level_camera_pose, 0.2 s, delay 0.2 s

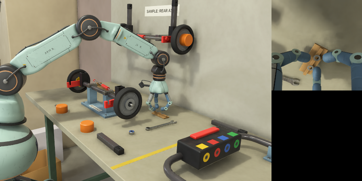R 117 397 1155, 1 100 0, 81 0 59, 28, tips 0 -22 133, 19 11 133, -19 11 133. Base. Camera 422, 1 25 97, 100 -2 0
R529599539501600500581500559028t500500500i500500500m500500500 B500500500

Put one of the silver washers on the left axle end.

R529602539501600500581500559028i500499500
